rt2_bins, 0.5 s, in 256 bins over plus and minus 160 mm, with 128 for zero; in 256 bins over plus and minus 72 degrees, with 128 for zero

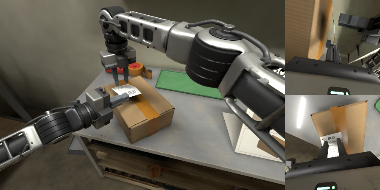R 539 67 987, 0 0 -100, 48 -88 0, 28. L 449 48 980, 68 -71 -17, 11 -14 98, 0. Base. Head -2 41. Camera 124 -2 1273, 75 -2 -66, -3 -100 0

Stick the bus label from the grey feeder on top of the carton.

0 126 130 128 128 128 128 190 126 130 106 128 128 128 255 128 128 128 128 128
